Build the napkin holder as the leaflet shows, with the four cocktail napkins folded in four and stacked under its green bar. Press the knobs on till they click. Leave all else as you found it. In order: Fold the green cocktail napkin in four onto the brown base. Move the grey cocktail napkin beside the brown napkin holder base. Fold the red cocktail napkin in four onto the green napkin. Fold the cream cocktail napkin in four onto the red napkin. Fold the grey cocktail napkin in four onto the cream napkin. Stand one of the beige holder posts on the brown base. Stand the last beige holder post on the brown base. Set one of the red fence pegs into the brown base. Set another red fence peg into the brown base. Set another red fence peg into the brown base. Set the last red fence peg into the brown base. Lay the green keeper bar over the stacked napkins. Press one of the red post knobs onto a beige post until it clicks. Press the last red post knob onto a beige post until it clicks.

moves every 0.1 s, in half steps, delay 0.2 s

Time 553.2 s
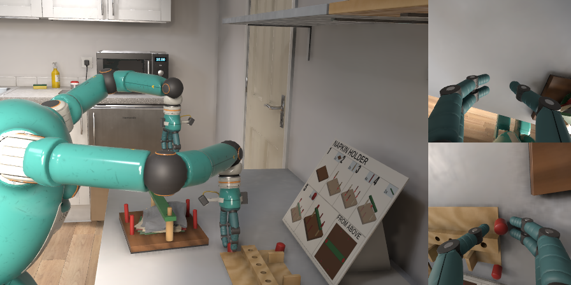C513 R512636546505598479483522596034t500474645i512525646m488525646e474574492 L464606659500600500543500410034t500526646i512475647m488475646e402548699

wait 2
Rt500504500i500496500m500496500
hold
Ri500496500m500496500
Rt500504500i500496500m500496500
Ri500496500m500496500
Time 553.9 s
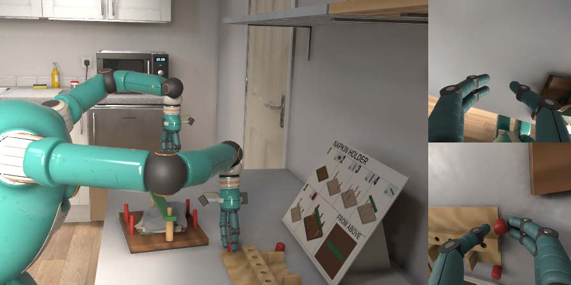C513 R512636546505598479483522596028t500477645i512522646m488522646e474574492 L464606659500600500543500410034t500526646i512475647m488475646e402548699

Rt500504500i500496500m500496500
Rt500504500i500496500m500496500
Ri500496500m500496500
Rt500504500i500496500m500495500
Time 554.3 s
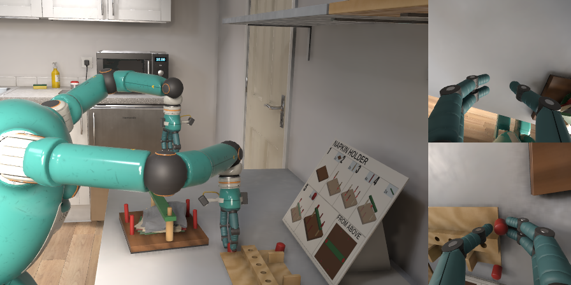C513 R512636546505598479483522596019t500481645i512518646m488518646e474574492 L464606659500600500543500410034t500526646i512475647m488475646e402548699

Rt500499500i500498500m500501500
Rt500510496i500492497m500492497
Rt500522490i500484493m500483493
Rt500530484i500478489m500476489
